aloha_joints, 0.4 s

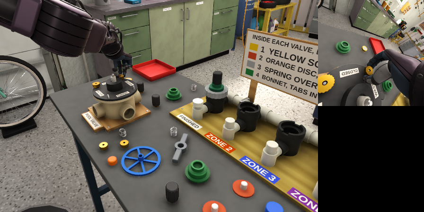R joints 44 54 -70 96 48 -39 23, 504 -200 114, 0 0 -100, 90 45 0, 27, tips 13 19 104, 20 58 106, 6 59 105, -9 34 55, -18 33 50. Torso joints 820. Base. Camera -16 -810 471, 65 54 -53, 62 -78 -5
[0.771, 0.948, -1.223, 1.680, 0.839, -0.687, 0.396, 0.33, 0.013, 0.019, 0.104, 0.020, 0.058, 0.106, 0.006, 0.059, 0.105, -0.009, 0.034, 0.055, -0.018, 0.033, 0.050, 0.820, 0.000, 0.000, 0.000]

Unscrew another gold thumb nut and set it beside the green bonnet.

[0.770, 0.950, -1.222, 1.683, 0.837, -0.687, 0.399, 0.19, 0.013, 0.025, 0.104, 0.020, 0.052, 0.105, 0.006, 0.054, 0.105, -0.009, 0.034, 0.055, -0.018, 0.033, 0.050, 0.820, 0.000, 0.000, 0.000]
